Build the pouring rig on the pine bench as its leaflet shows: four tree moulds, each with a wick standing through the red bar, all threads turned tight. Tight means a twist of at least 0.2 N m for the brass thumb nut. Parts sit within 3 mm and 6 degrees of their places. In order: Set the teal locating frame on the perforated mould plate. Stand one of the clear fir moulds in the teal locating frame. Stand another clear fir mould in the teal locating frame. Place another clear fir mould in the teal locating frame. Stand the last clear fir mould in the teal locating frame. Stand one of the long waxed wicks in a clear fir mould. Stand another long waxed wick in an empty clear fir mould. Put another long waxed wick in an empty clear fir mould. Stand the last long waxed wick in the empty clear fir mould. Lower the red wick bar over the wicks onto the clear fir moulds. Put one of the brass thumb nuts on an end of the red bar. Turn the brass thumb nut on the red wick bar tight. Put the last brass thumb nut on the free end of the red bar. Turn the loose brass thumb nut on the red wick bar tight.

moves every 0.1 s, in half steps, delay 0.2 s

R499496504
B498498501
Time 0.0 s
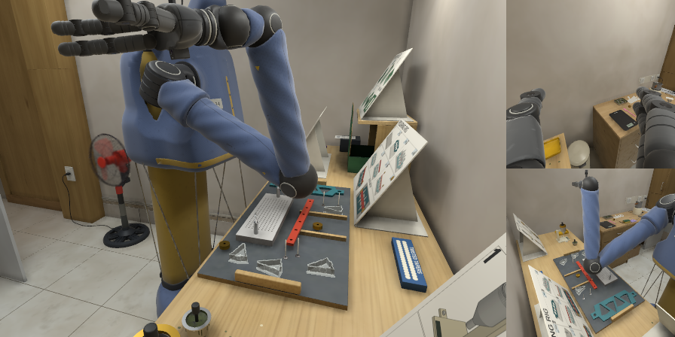C518 R441482355430509429429508570152t500408677i515590678m485590678e530573450

B492494503
B485488506
B478482509
B470476511
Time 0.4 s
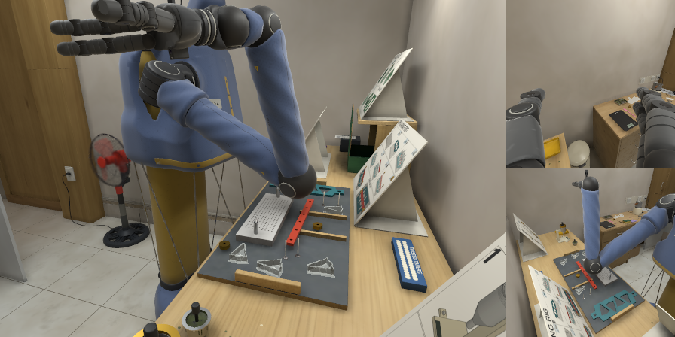C518 R441482355431509428429507570152t500408677i515590678m485590678e528572450

B464471513
B459467516
B454463518
B451460519
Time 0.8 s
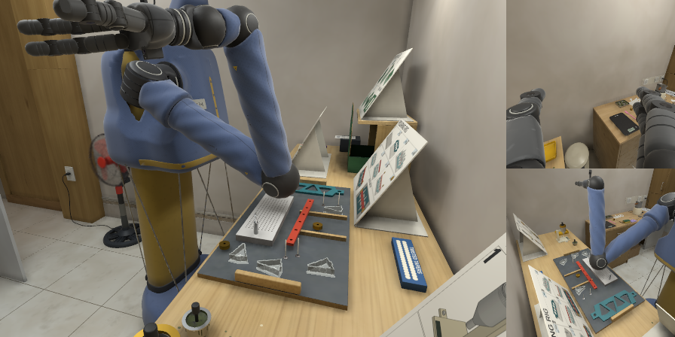C518 R430482353433509426426507567152t500408677i515590678m485590678e516572451

B449458520
B447457520
B447457520
B448458520
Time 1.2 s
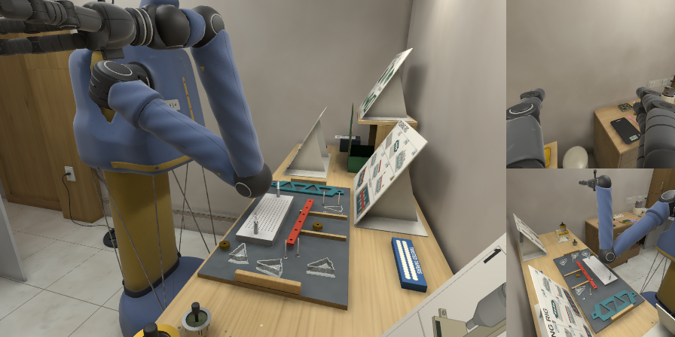C518 R415482349438509422422507563152t500408677i515590678m485590678e496572452

B450460519
B453462518
B458466516
R500498503 B463470514
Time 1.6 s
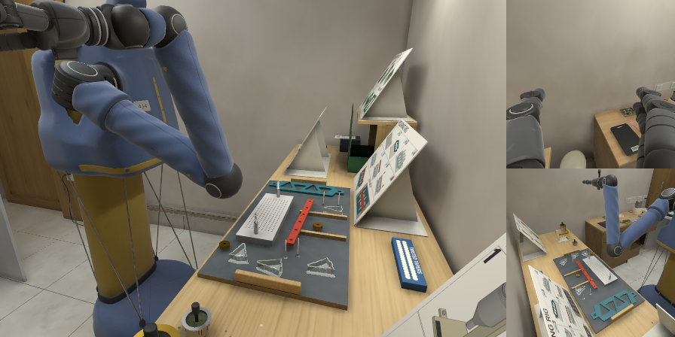C518 R399482344443509419419507558152t500408677i515590678m485590678e474573452

B469475512
B476481509
B484487506
B491493503
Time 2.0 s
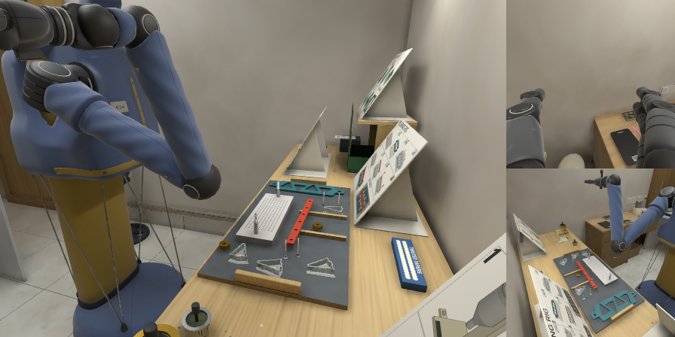C518 R389482340446509416416507555152t500408677i515590678m485590678e458573451

hold
hold
hold
hold
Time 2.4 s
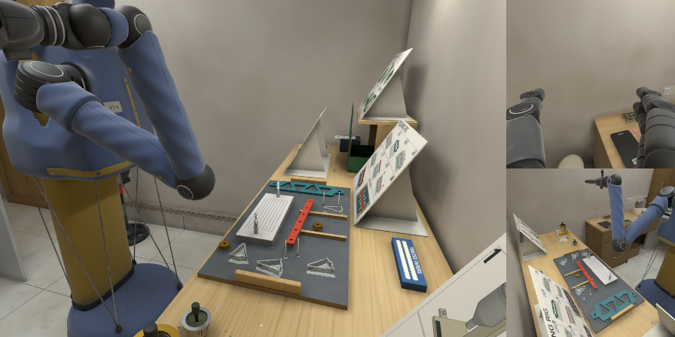C518 R387482339447509416416507554152t500408677i515590678m485590678e453573451

R510498499502492512500t500504500i500496500m500496500e501508523
R534500497505484525500t500512500i500488500m500488500e495524535
R558502498508476540500
R577504495509470555500t500510499i500490499m500490499
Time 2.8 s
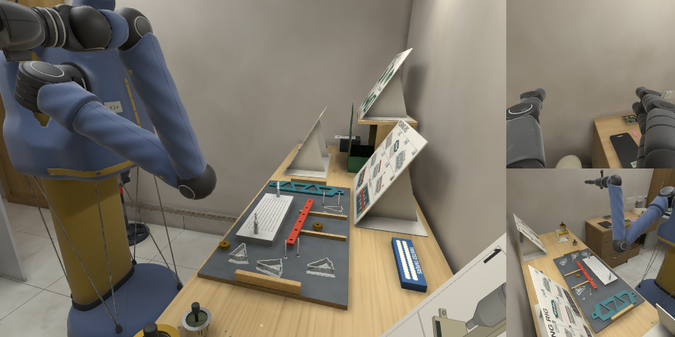C518 R389483338450507414414501550152t500411677i515587679m485587679e454573452

R597506500507462567500t500507499i500490499m500490499
R612508506503458576500t500506500i500489500m500489500
R621510516498458582500t500506500i500488500m500488500
R624512524492458585500t500507500i500487500m500487500e425592510
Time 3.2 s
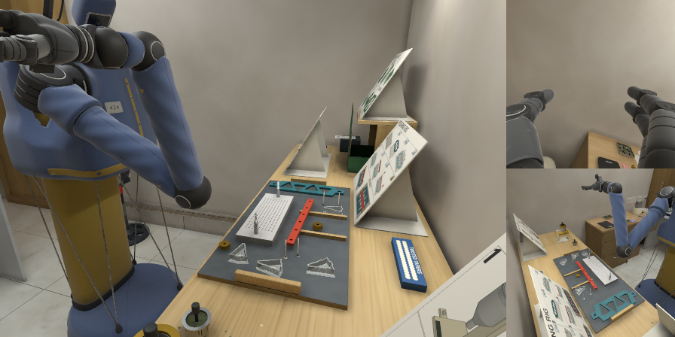C518 R408484337471495404413459528125t500424676i515572678m485572678e448584459

R626512535487458581500t500508500i500488500m500488500e419590503
R625514544482460578500t500508500i500488500m500488500
R623518556478460573500t500508500i500488500m500488500
R619520565475462570500t500509500i500488500m500488500
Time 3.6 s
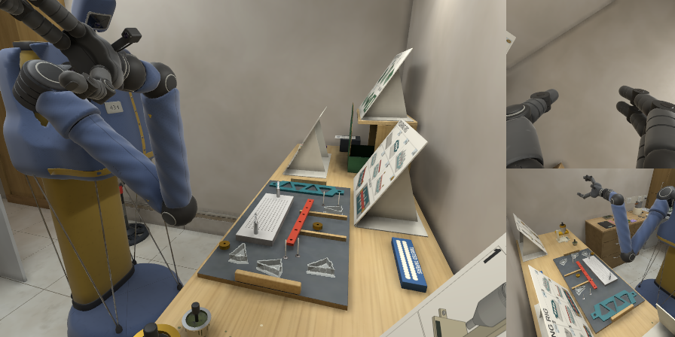C518 R437487343507483402448415511102t500433677i515557678m485557678e435602463

R614522571473464567500t500509500i500488500m500488500
R609524578472464563500t500510500i500488500m500488500
R605526585469464557500t500509500i500488500m500488500
R598528590468464553500t500511500i500489500m500489500e415548446
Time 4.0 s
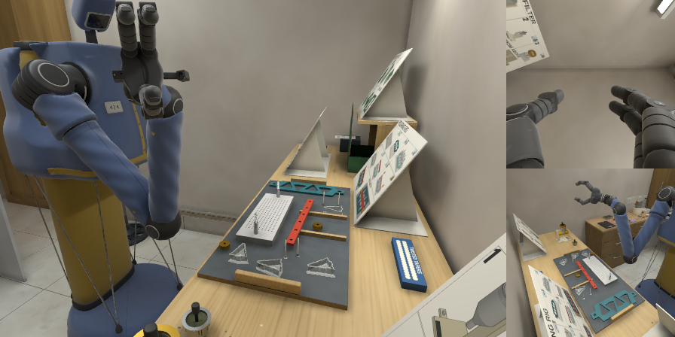C518 R464492357542480412494402520077t500443677i515543678m485543678e420615464

R594534596469464550500t500512500i500495500m500495500e417540442
R589536600469466547500t500512500i500496500m500496500e422534438
R583538605468466545500t500512500
R578540609468466543500t500503499i500496499m500496499
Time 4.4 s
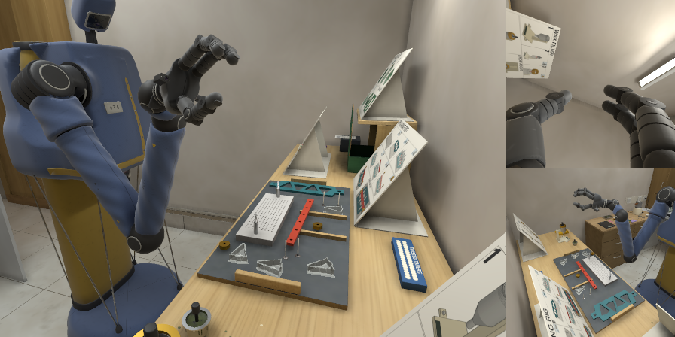C518 R486500376569484429524413543053t500457677i515532678m485532678e406624458

R571546613468468540500t500511497i500490498m500490498
R566548617465470537500t500502500i500499500m500499500
R563550619464470535500t500510498i500495499m500495499e442508439
R559550620464470532500t500499501i500505501m500505501e451504445
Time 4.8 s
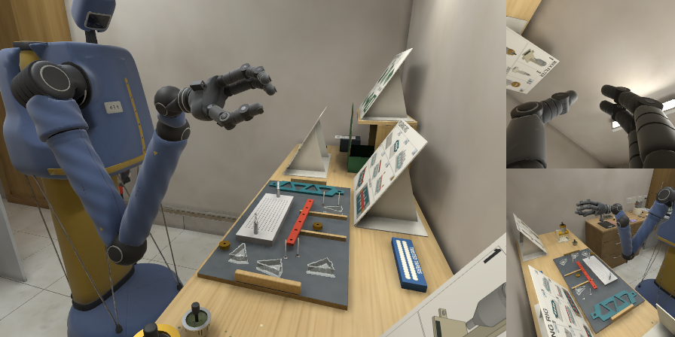C518 R503511399586494449536436568035t500468675i515526677m485526677e394628449

R556552623459468529500t500499501e455504449
R553552620458466525500i500505501m500505501e458500447
R546548602460466521500e462486427
R539540584462466514500e474478425
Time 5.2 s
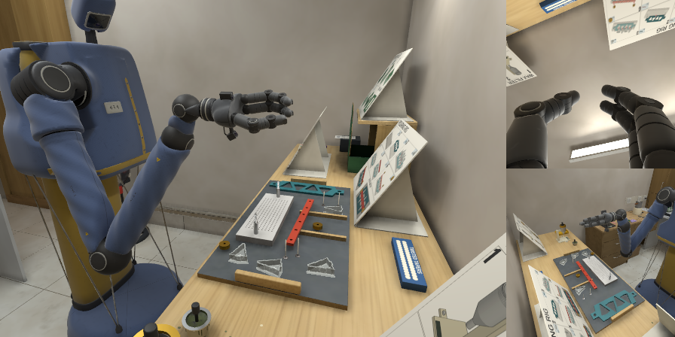C518 R517523424595503468531467589037t500469676i515529678m485529678e385629439

R536538574465466511500
R532536567466464513500
R528534552468462514500
R523532543466462515500
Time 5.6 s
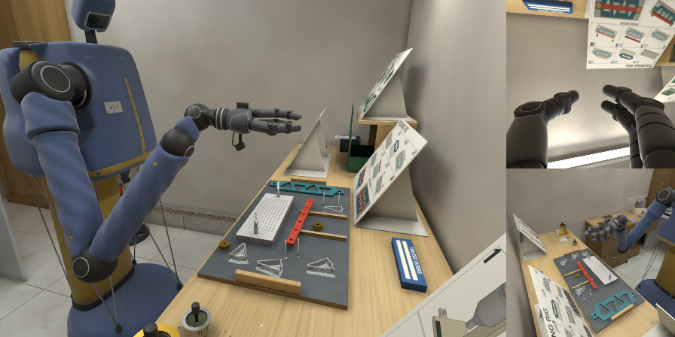C518 R525532441599508488513496599040t500468676i515530678m485530678e380626427

R523532540466462515500
R523534546460456521500
R523538549451450525500e559388396
R519540547447446526500e572382411
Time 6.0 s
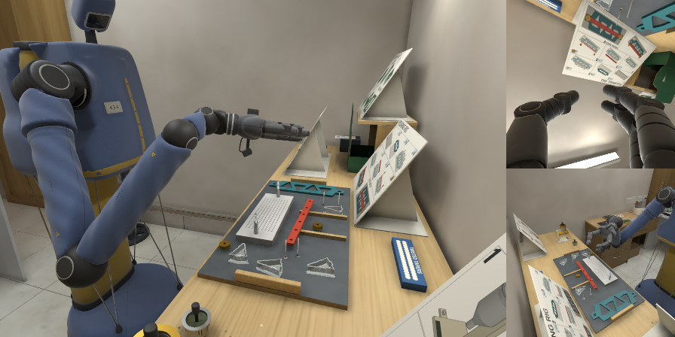C518 R531540451598518510486522596040t500468676i515530678m485530678e383615409

R514538551447444526500e580380430
R510534552444442526500e590378448
R508532553441438523500e599380469
R508530553441438520500e599382485
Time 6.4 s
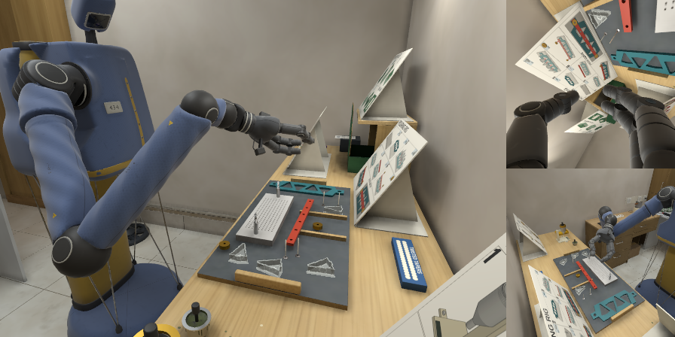C518 R535550463584543533447550568040t500468676i515530678m485530678e397593392

R506522545452446517500e581378479
R502514537459454513500e560372468
R500514531463458512500e551370470
R502512530465458511500e549370480
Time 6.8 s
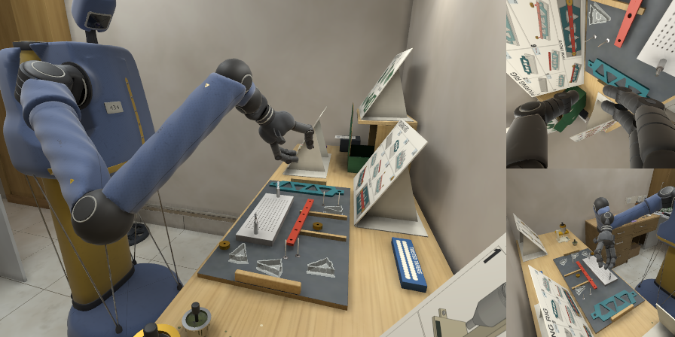C518 R536558473561567542422560518040t500468676i515530678m485530678e416569387

R505514527466458510500e548374491
R505512527466458510500e549374503
R505512527468458511500e553374516
R506512526468456511500e557372531
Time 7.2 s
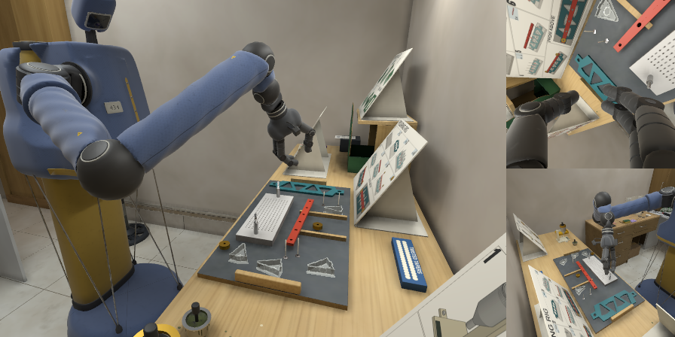C518 R537562479542582539419553477040t500468676i515530678m485530678e427541383

R508514525468456511500e557374543
R508514525468456511500e556376555
R512516527466454513500e560370575
R516518526466452515500e568372603
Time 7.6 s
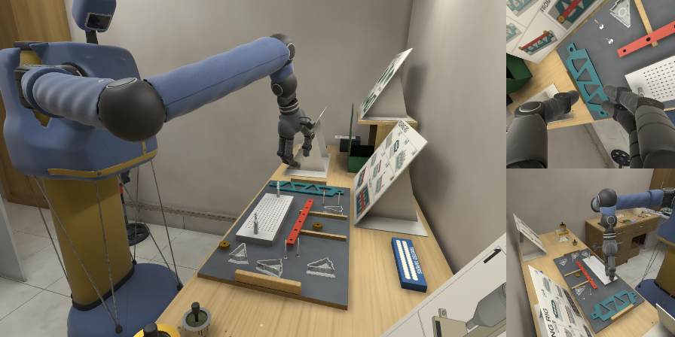C518 R538566484524593528429536440040t500468676i515530678m485530678e439513389

R523522528467454517500e569386623
R527530529469458516500e565410634
R523532525473468512500e550434620
R517528520484482506500e531462581
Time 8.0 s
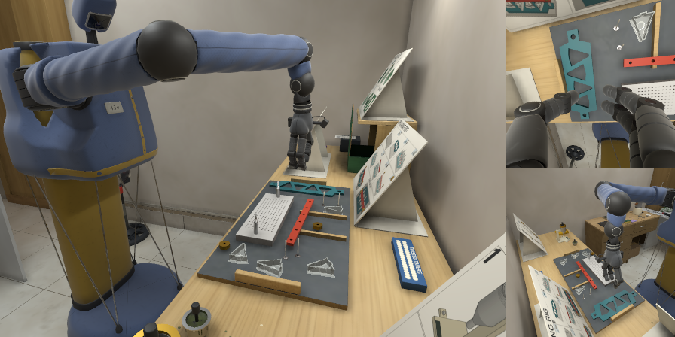C518 R542572489505599510453511412040t500468676i515530678m485530678e452486409

R509518514493494501500e517482546
R502508506e508492522
Re504502507
R498498504500500500500
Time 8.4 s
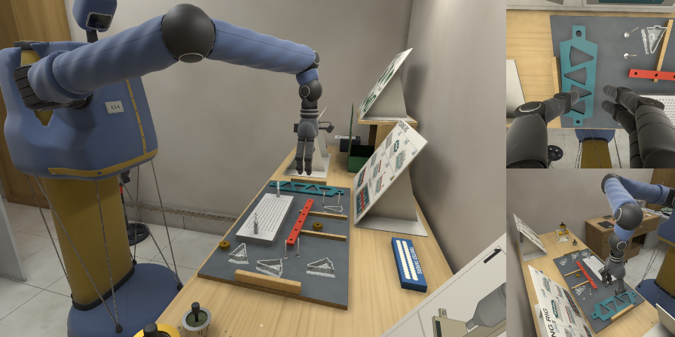C518 R545578492500600500463500407040t500468676i515530678m485530678e460475427

hold
hold
hold
hold
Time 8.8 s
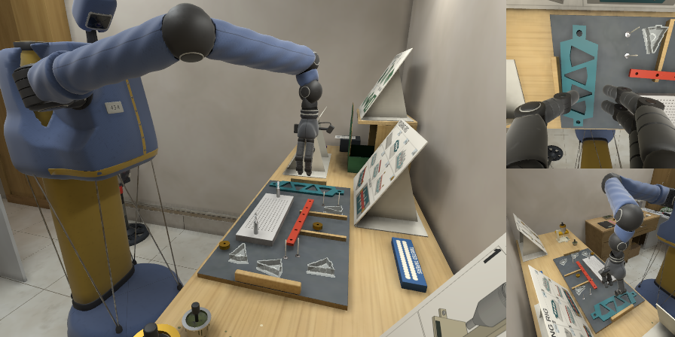C518 R546578492499600500464500407040t500468676i515530678m485530678e460475428

R495496504
R495494504
hold
hold
hold
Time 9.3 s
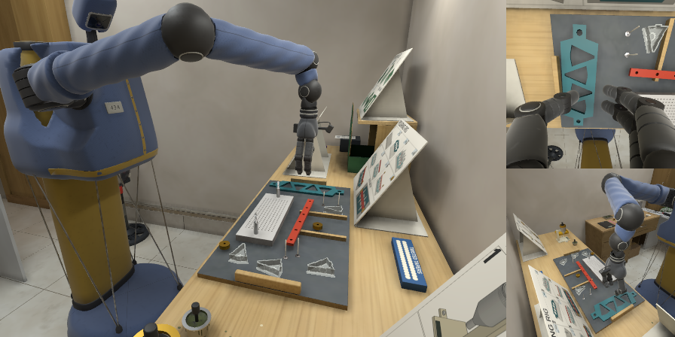C518 R545577492500600500463500407040t500468676i515530678m485530678e460475428

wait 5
R504516499t500505500i500495500m500495500e504502507
R510536497499498498500e506496516
R515546496e507496520
R515548496t500506498i500495499m500495499e508504519
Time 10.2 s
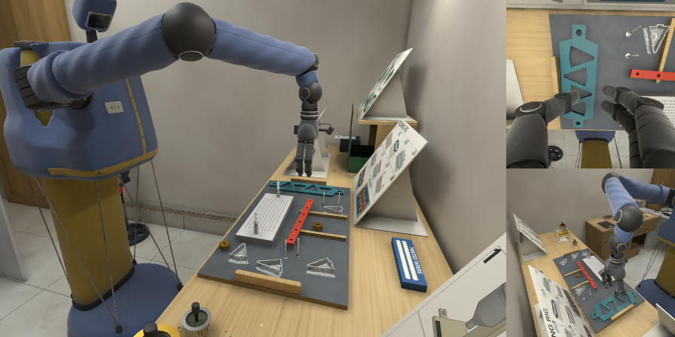C518 R546580492500600500464500407035t500471676i515528678m485528678e460474428

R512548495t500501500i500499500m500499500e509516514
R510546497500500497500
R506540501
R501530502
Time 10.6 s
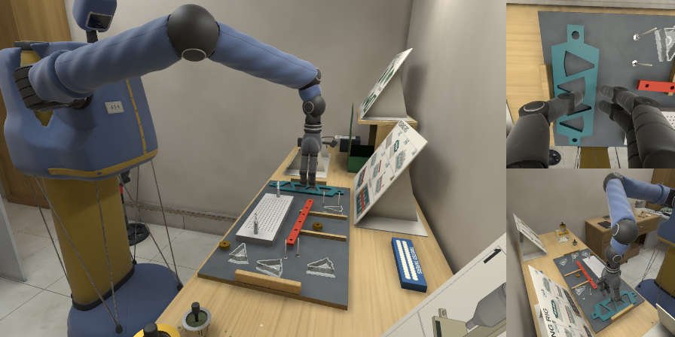C518 R549591490500600500464500407027t500475676i515524678m485524678e462474432

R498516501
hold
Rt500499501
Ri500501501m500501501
